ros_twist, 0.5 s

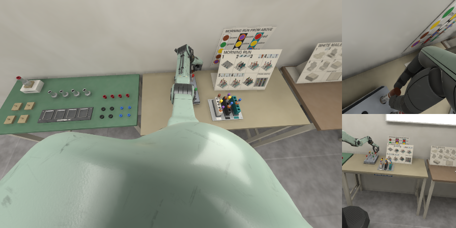R 828 194 109, 0 0 -100, 85 -53 0, 5, tips 19 38 149, 21 71 151, 8 52 89, -13 49 80. Base. Camera 85 27 853, 39 19 -90, 44 -90 0

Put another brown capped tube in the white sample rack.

twist: {linear: {x: 0.000, y: 0.000, z: 0.033}, angular: {x: 0.00, y: 0.00, z: 0.00}}
gripper: {position: 0.002}
thumb: {thumb_x: 0.001, thumb_y: 0.002, thumb_z: -0.002}
index: {index_x: 0.000, index_y: 0.000, index_z: 0.000}
middle: {middle_x: 0.002, middle_y: 0.000, middle_z: -0.008}
ring: {ring_x: 0.000, ring_y: 0.000, ring_z: -0.006}
cmd_vel: {linear: {x: 0.000, y: 0.000}, angular: {z: 0.000}}
